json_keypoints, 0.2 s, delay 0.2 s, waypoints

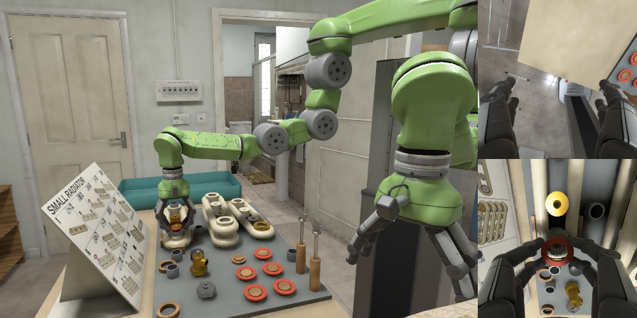R 560 -359 86, 0 0 -100, -95 31 0, 38, tips 19 -27 146, 18 26 146, -18 27 146, -18 -27 146. L 461 252 211, 0 0 -100, 0 -100 0, 126, tips 18 74 147, 18 -74 147, -18 -74 147, -18 74 147. Base. Camera 849 405 458, -55 -81 -21, -82 57 -2
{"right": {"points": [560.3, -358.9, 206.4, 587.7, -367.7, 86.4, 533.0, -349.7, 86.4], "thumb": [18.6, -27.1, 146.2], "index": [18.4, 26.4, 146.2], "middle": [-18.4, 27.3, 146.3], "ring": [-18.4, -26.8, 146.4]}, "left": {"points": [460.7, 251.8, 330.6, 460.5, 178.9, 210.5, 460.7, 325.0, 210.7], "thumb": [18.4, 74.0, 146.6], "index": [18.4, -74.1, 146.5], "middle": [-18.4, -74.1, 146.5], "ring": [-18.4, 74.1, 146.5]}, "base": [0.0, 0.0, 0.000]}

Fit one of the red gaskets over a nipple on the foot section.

{"right": {"points": [560.7, -358.6, 184.4, 580.6, -365.3, 64.4, 540.1, -352.0, 64.5], "thumb": [18.4, -23.1, 145.2], "index": [19.4, 20.4, 145.2], "middle": [-17.4, 19.3, 145.3], "ring": [-17.4, -20.8, 145.5]}, "left": {"points": [460.5, 252.2, 330.6, 460.4, 179.2, 210.5, 460.6, 325.3, 210.6]}, "base": [0.3, 0.5, 0.000]}
